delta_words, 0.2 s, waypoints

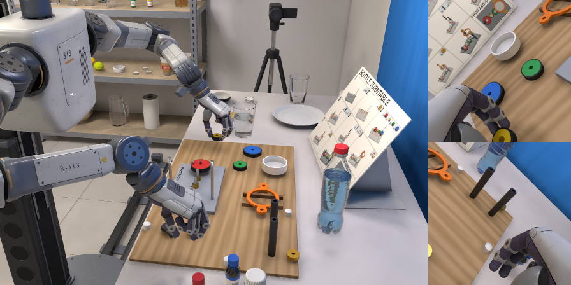R -63 586 711, 0 100 0, 100 0 0, 22, tips 15 29 124, 24 66 125, 6 66 125, -10 40 66, -21 39 60. L 9 625 1247, 0 100 0, -94 0 34, 25, tips 15 -26 124, 24 -65 126, 6 -67 125, -10 -40 60, -20 -39 55. Camera 689, 0 46 89, 100 0 0

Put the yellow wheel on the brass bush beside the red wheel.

R right 1 near 1 tipaway 0 close 1t500500500i500499500m500500500r500500499l501500500 L left 16 up 16 near 60 tipaway 0 close 14t501486497i499507498m499506498r500499497l500500499
